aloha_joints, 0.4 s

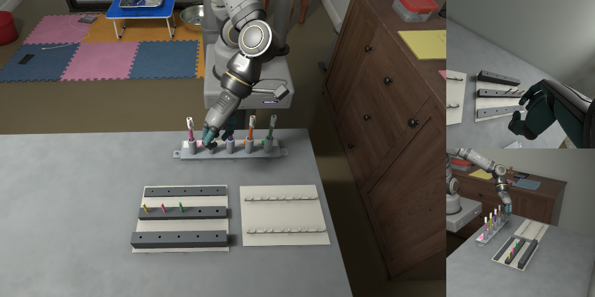R joints -99 -19 -86 122 -71 57 97, 468 -47 148, 6 -7 -100, 69 -72 9, 7, tips 14 25 90, 15 53 92, 6 36 62. Torso joints 527. Base. Camera 839 -30 602, -62 -1 -79, 0 100 -2
[-1.734, -0.329, -1.499, 2.122, -1.231, 0.991, 1.689, 0.09, 0.014, 0.025, 0.090, 0.015, 0.053, 0.092, 0.006, 0.036, 0.062, 0.527, 0.000, 0.000, 0.000]

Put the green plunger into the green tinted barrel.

[-2.120, -0.584, -1.988, 1.880, -1.475, 0.974, 1.677, 0.08, 0.014, 0.026, 0.090, 0.015, 0.053, 0.092, 0.006, 0.036, 0.062, 0.527, 0.000, 0.000, 0.000]
